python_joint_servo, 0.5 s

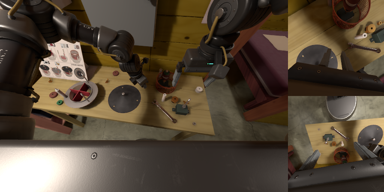R joints 130 30 -91 138 -75 37 -157, 347 -173 344, 0 0 -100, 0 100 0, 110. L joints 105 10 -113 111 -53 -7 -43, 493 7 148, 20 -25 -95, -79 -62 0, 32. Torso joints 699. Base. Camera 119 -2 620, 53 0 -85, 0 -100 0
right.servo_j([2.270, 0.517, -1.590, 2.403, -1.303, 0.643, -2.742])
right.gripper.move(0.110)
left.servo_j([1.835, 0.169, -1.972, 1.930, -0.929, -0.124, -0.744])
left.gripper.move(0.032)
torso.move(0.699)
base.move(0.000, 0.000, 0.000)

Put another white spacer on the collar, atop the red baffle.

right.servo_j([2.269, 0.518, -1.591, 2.402, -1.304, 0.641, -2.745])
left.servo_j([1.835, 0.170, -1.972, 1.932, -0.930, -0.124, -0.744])
base.move(0.000, 0.000, -0.030)
